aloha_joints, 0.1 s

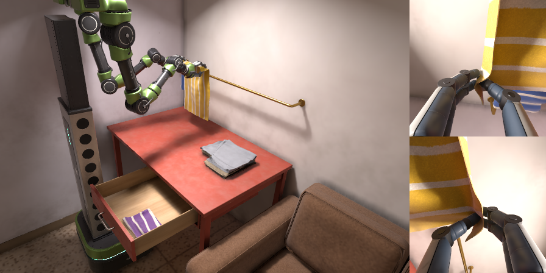R joints -17 7 120 -10 -75 10, 670 -96 1279, 100 7 4, -4 0 100, 0, tips 0 -4 141, 12 5 144, -12 5 144. L joints -17 4 123 -17 -77 17, 653 132 1279, 100 7 5, 5 0 -100, 0, tips 0 7 147, 12 -5 148, -12 -5 148. Torso joints 792. Base. Camera -394 -1556 1747, 53 70 -47, 81 -58 4
[-0.298, 0.071, 2.147, -0.302, -1.339, 0.302, 0.00, 0.000, 0.007, 0.147, 0.012, -0.005, 0.148, -0.012, -0.005, 0.148, -0.292, 0.116, 2.097, -0.181, -1.311, 0.177, 0.00, 0.000, -0.004, 0.141, 0.012, 0.005, 0.144, -0.012, 0.005, 0.144, 0.792, 0.000, 0.000, 0.000]

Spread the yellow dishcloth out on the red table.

[-0.262, 0.056, 2.108, -0.268, -1.306, 0.288, 0.00, 0.000, -0.021, 0.130, 0.012, 0.016, 0.137, -0.012, 0.016, 0.137, -0.313, 0.116, 2.040, -0.194, -1.285, 0.207, 0.00, 0.000, 0.010, 0.134, 0.012, -0.006, 0.138, -0.012, -0.007, 0.139, 0.792, 0.000, 0.000, 0.000]
